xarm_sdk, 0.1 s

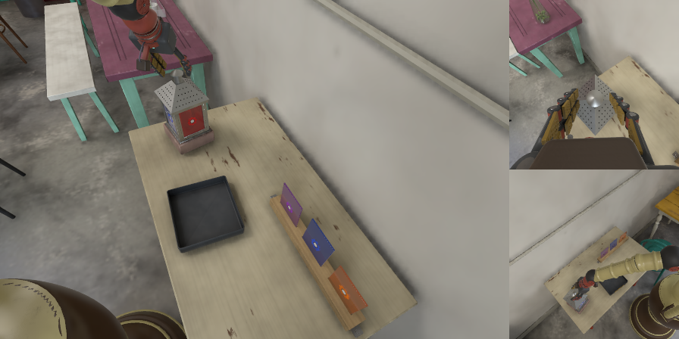R 399 673 290, 18 49 -85, 94 -35 0, 66. Camera 447 -62 724, 18 59 -79, 97 -23 5
arm.set_servo_cartesian([398.9, 672.6, 290.0, -179.8, -31.5, 69.4])
arm.set_gripper_position(423)

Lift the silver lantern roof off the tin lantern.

arm.set_servo_cartesian([403.3, 678.3, 277.6, -179.8, -31.9, 69.9])
arm.set_gripper_position(165)
